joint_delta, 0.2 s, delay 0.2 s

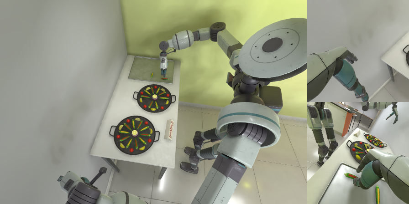R joints 98 66 -102 90 127 -71 -87, 585 -383 927, -12 -1 -99, -17 99 1, 11, tips 21 36 154, 23 80 155, 9 55 93. L joints 35 65 11 95 65 -84 0, 638 659 1150, 0 0 -100, -100 0 0, 119, tips 21 13 152, 30 -130 154, 6 -130 154. Torso joints 524. Base. Camera 333 611 1925, 19 -54 -82, -93 -37 3

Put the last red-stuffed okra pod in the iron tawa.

R482503499513493525506504t501497500i500503500m500500500 L501500499500500500500500 B500500500
